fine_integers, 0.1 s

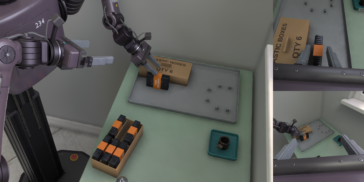R 326 64 478, 29 86 -42, 96 -26 13, 110. L 295 453 113, 67 23 -71, 32 -95 0, 40. Base. Camera 832 -454 1052, -40 57 -72, 82 58 0
32620,6409,47849,-17320,-14492,-12268,11000,29471,45308,11335,-27530,-4534,-11419,3971,0,0,0

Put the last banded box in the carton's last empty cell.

32690,6475,47819,-17332,-14486,-12242,11000,30933,45833,9997,-27546,-4511,-11410,3971,12,1,-4
